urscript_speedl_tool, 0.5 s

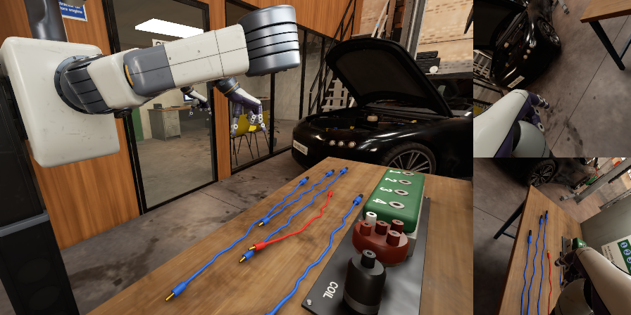R 39 136 740, 7 98 -16, 90 0 44, 72, tips 15 -12 123, 15 105 124, 6 44 76, -11 40 69, -22 39 63. L -203 137 1240, -8 98 16, -90 0 -44, 72, tips 15 12 123, 15 -105 124, 6 -43 74, -10 -40 67, -21 -39 60. Base. Camera 1202, -1 30 95, 100 3 0

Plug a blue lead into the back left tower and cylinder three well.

speedl(in_tool([0.000, 0.000, 0.000, 0.00, 0.00, 0.00]), a=5) # right
rq_move(64) # right
set_thumb([0.000, 0.000, 0.000]) # right
set_index([0.000, 0.000, 0.000]) # right
set_middle([-0.001, -0.001, -0.002]) # right
set_ring([0.002, 0.000, -0.003]) # right
set_little([-0.001, 0.001, -0.001]) # right
speedl(in_tool([0.000, 0.000, 0.000, 0.00, 0.00, 0.00]), a=5) # left
rq_move(64) # left
set_thumb([0.000, 0.000, 0.000]) # left
set_index([0.000, 0.000, 0.000]) # left
set_middle([0.000, 0.000, 0.000]) # left
set_ring([0.000, 0.000, 0.000]) # left
set_little([0.000, 0.000, 0.000]) # left
set_base([0.007, 0.000, -0.047])
